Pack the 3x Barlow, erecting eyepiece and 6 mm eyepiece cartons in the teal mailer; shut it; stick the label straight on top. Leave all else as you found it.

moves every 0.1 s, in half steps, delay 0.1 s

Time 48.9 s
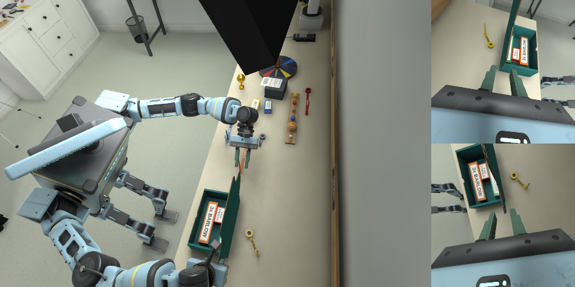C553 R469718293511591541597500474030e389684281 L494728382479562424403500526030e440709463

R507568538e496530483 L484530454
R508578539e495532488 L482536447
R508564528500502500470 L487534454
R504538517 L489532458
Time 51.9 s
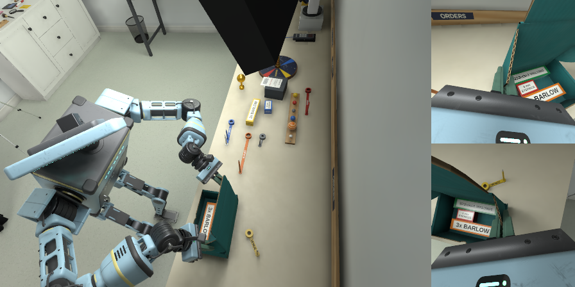C553 R462735308556583499507495400002e369684264 L478739365574549454444505417003e435730464

R489510519506550481500 L483514486485452487500
R489512519506542478500 L483516486485460484500
R488514516504532477500e516512509 L484520488484468481500
R485518514498518475500e509516502 L484522491486482477500
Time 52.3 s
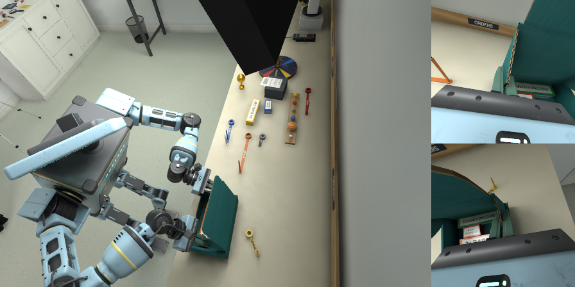C553 R459737312568571480469502405002e372686265 L474741363593531481480498402003e433737450

R482520511494506473500e500522494 L483524496491496474500
R483522507490496475500e495526490 L486524498497506473500
R486520507487490478522e494526492 L489524501500512476500e495508512
R490514505489492488500 L492520501502510486500e497508519
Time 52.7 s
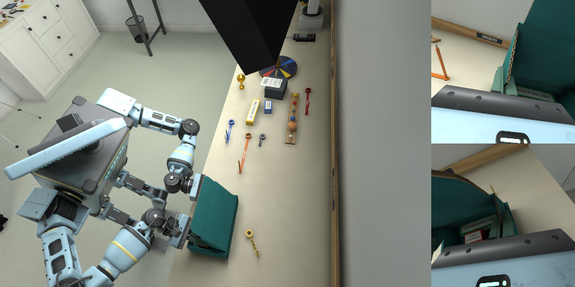C553 R456740313580555476468505405002e370691263 L472744364597510480480497402003e431741452

R497508503494496498500 Le496506507
L498512499
R500500500
R473484506499498502500
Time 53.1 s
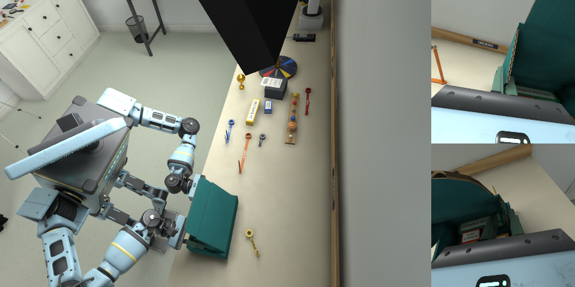C553 R455741313583551476471503404025e370692263 L471745364597505477477498403003e430742453

R443460511497496503540
R446444498496478510540 L502510501505502504500
R469440478496456517540e393464455 L502508504506506502500
R484442467497450519530e390464462 L502508504507506504500
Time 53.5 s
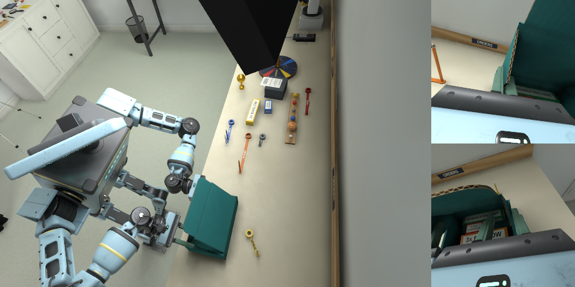C553 R446733314582555485483499401053e356687256 L471745364597505474474499403003e431741454

R489448470498454517500e408468475 L502508504507504504500
R492450472498456517500 L503508503506504502500
R495452475498456517500 L503510503
R497456476497456516500 L503508503503500503500
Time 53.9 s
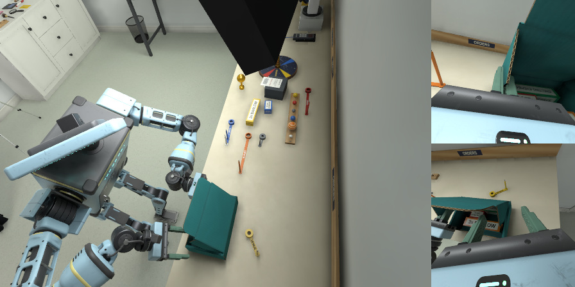C553 R443721307575566512518497402076e340682253 L471745364595505470470502405003e431740457

R502458483497454516500e498504499
R514458499493448518500e536500507
R530464521489442519500
R555474553486438517500
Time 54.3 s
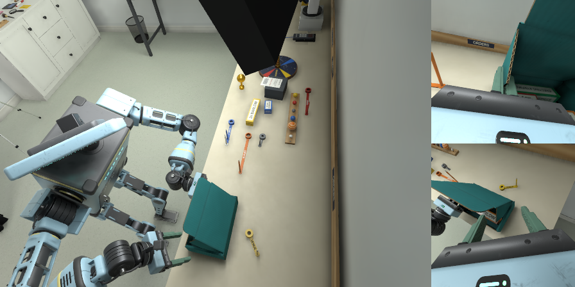C553 R445712304557575533552498415076e347680255 L471745364595505470469502405003e431740457

R573484574484440515500
R579490579483442514500e641470585
R576492577482446511500e632476598
R566494573484452510500e614486604
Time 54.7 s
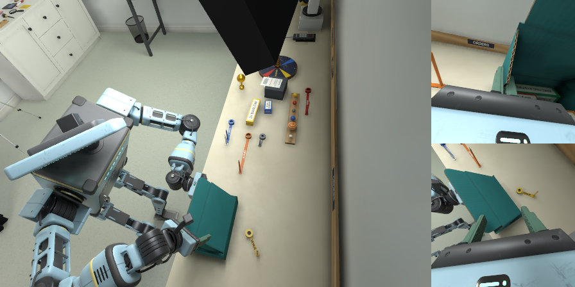C553 R460708320530585543584498446076e376674272 L471745364595505470469502405003e431740457

R556496570485456508500e598490609
R545500573489464506500
R529506592495482503500
R513512604
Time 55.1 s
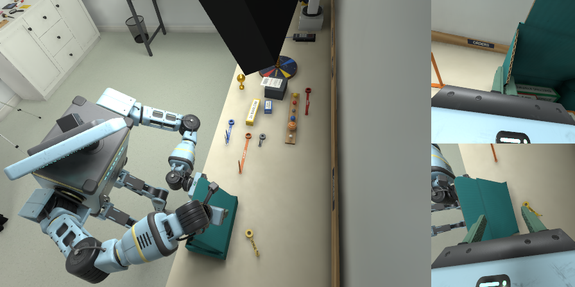C553 R472708339510591541597501474076e394674293 L471745364595505469469502405003e431740457

R502512605e521494542
R498510588e514488536
R498506554e507492522
R500504521500500500500e505502510
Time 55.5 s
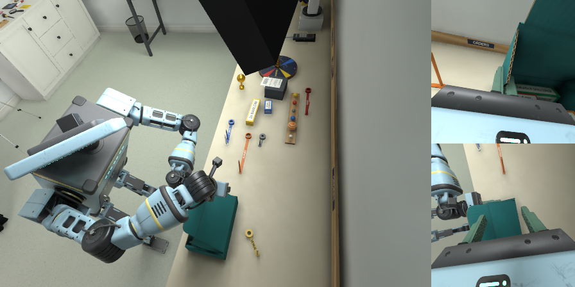C553 R472710357511591541597500474076e397672301 L471745364595505469469502405003e431740457

Re502504501
hold
R500500500
hold
R491504498
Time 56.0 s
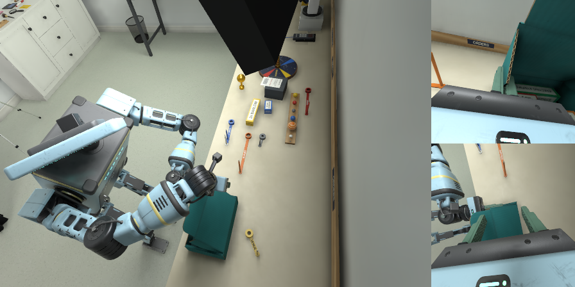C553 R472710358511591541597500474076e397673301 L471745364595505469469502405003e431740457

R471512494500498500500
R455524490
R454536498
R465546504e484508467
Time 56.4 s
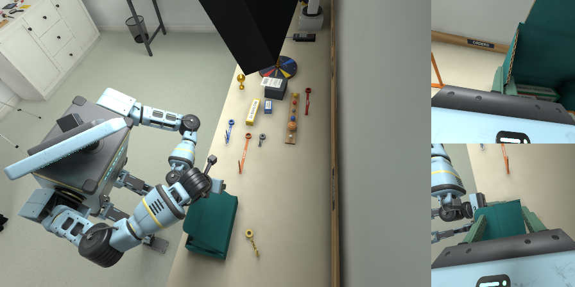C553 R465714357511591541597500475075e393674292 L471745364595505469469502405003e431740457

R475556505e490510478
R489564501
R507568495
R519562493497500495500
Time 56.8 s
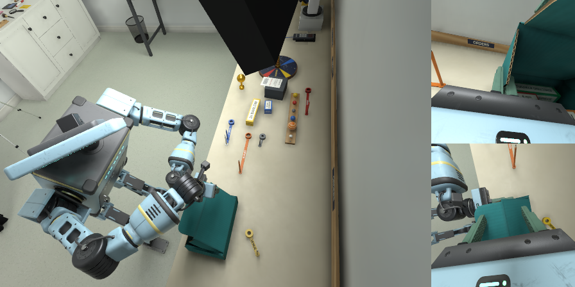C553 R460724358510590542597501475076e393678289 L471746364595505470469503405003e431741457

R519552493493500483500
R512538495493500478477
R508522497495500485500
L502504501
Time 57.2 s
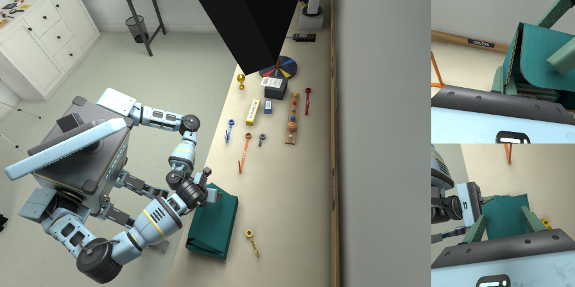C553 R462733358519590539596490475067e392680287 L471746364595506470470503405003e431740457

hold
L499504502502500501518
hold
hold
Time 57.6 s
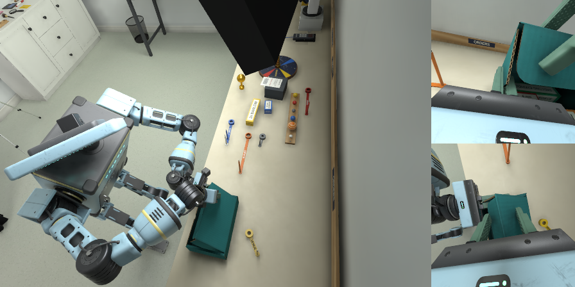C553 R463734357520590539596489475054e392680287 L471746364595507470470503405021e431741457

hold
R501502498 L485500503
L444496515e493508508
L411496526e491514508
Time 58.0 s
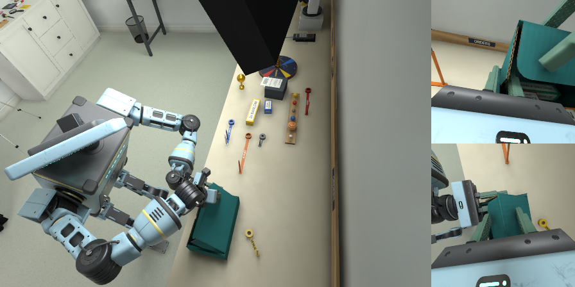C553 R463734357520590539596489475054e392680287 L468746365595507470470503405021e431741458

L400498530e486522504
L409516522500502503500e483530501
L432552502499510507500e479534506
R497510500498500493500 L460580489499514510500e478532510
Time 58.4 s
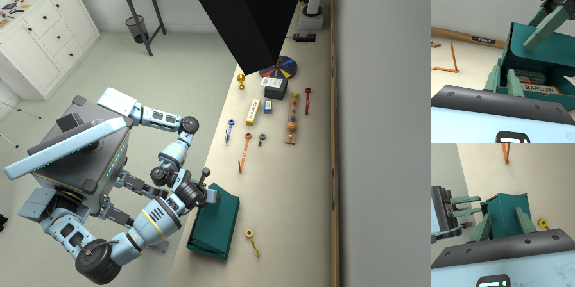C553 R463733357521590539596489475054e392680287 L448748370594509468468502405021e427747459

R483526504493500478500 L489582485499510510500e482524511
R471540506487500463500 L505564488500506506500e488516508
R468546507487500457500e475470481 L507534495e495506506
R473544506490500460495e481470491
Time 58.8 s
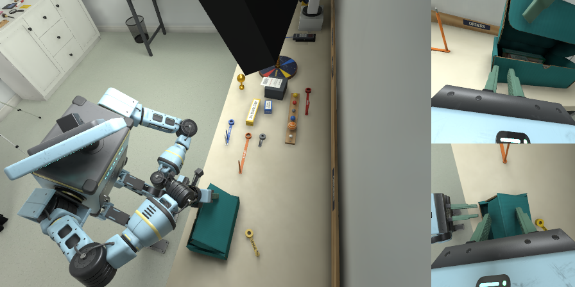C553 R458740358542585532590464476054e387676282 L446764368591514462461500408021e424751460

R479540506494500471500e493484499
R482536506
R486526504501500508500
R487520502504500520500
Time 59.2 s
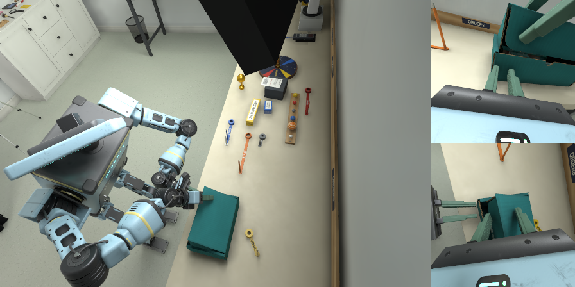C553 R454747359551580531586454477051e387675282 L446764368591514462461500408021e424751460

R492512503504500520500
R495510503503500515521
Re503498505
hold
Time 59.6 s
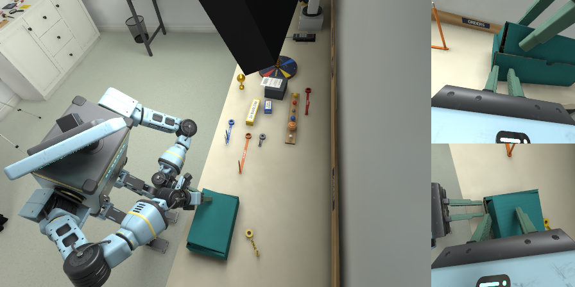C553 R453749360543585532590464476068e387675283 L446764368591514462461501408021e424751460

R500498500502500501500
R497504500503500508518 L501492517
R487518502508500531500e511542494 L506478561
R479526506512500547500 L513464588504504498505
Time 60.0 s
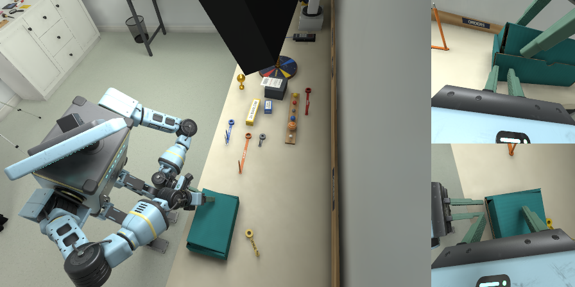C553 R452750360538586533592469476090e388679283 L446762371591514462461500408021e425749466

R482524506513498546500 L522458575512512492500e512444596
R485526505510498535500 L527460545523520486500e517432578
R492526503506500518500 L529462515532528478500e517426563
R496524502502500507500 L531464498538534475500e516422551
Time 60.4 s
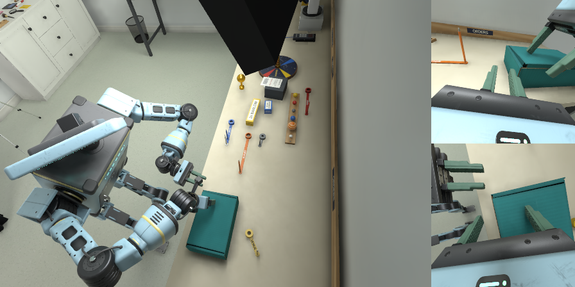C553 R449755361512591541597499475091e391687283 L452753384586511451450520416026e428735484

L531464492541536474500e513420543
L529462491541534472500e509422542
L527458494538532469500e503426537
L523456498533530465500
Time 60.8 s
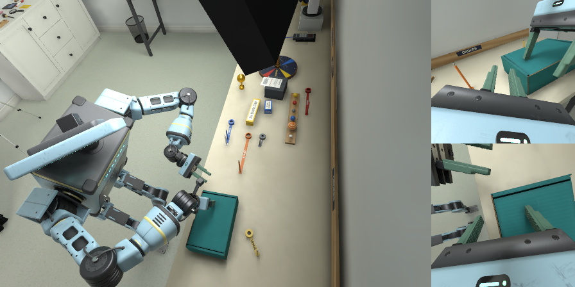C553 R449755361512590541597498475090e391687283 L457745383575511435439550438026e430718493

L517454502527526457500
L513452503519524450500
L510450506516524448500
L508448509519524448500e481472534
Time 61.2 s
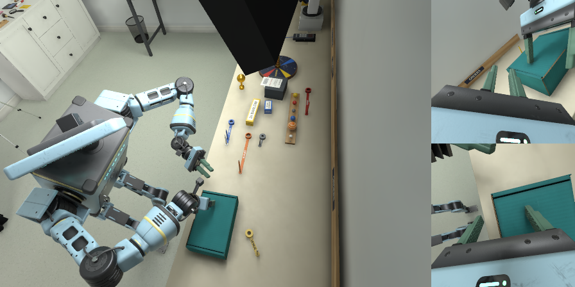C553 R449755361513590541597498475090e391687283 L460735383563501423452579461026e426711500

L504448511519524448500e480472533
L504448511516524448500e478478531
L502450510515524449500
L503460508514520459500
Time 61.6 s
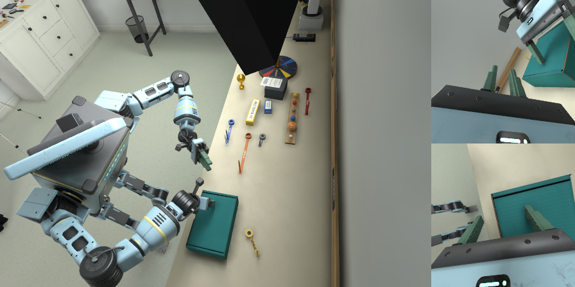C553 R449755361513590541597498475090e391687283 L461723386546489412482596479026e422706507

L503478505508510478500
L502492501502504491500
L500498500
hold
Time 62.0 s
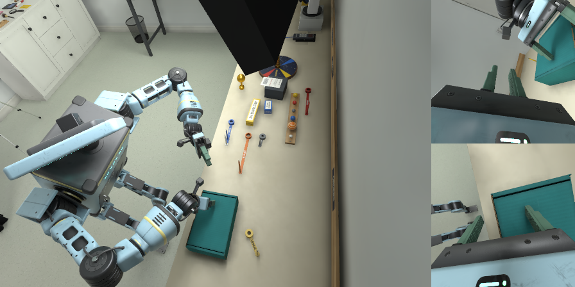C553 R449755361513590541597498475090e391687283 L461719386538488408496599485026e421706509

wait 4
L503502500
hold
hold
R502476483503504503460
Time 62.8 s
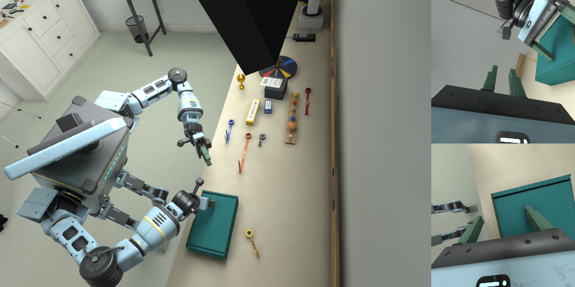C553 R449755361513590541597498475090e391687283 L461719387538487408496599485026e421706509

R506438460507512501460
R515420425513522498460e445476444
R517430398517528493460e433488434
R520438385518532492460e423500430
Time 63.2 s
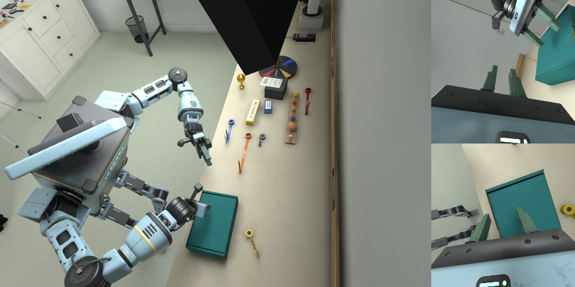C553 R452741346521586546592498461042e380683272 L461719387538487408496599485026e421706509

R522440384518534492460e425502440
R521442391518532492472e431504451
R519444402515528492500e442502463
R512466434510520495500e463500479
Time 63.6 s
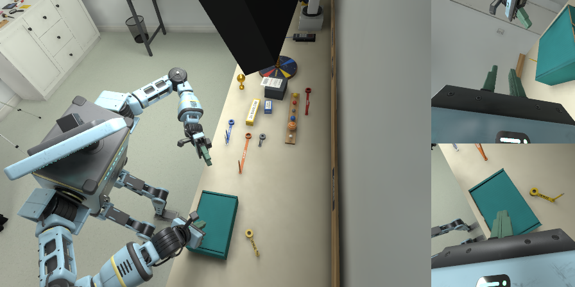C553 R456729322538578550580500440000e365684261 L461719387538487408496599485026e421706509

R508484470505510497500
R504496493
hold
hold
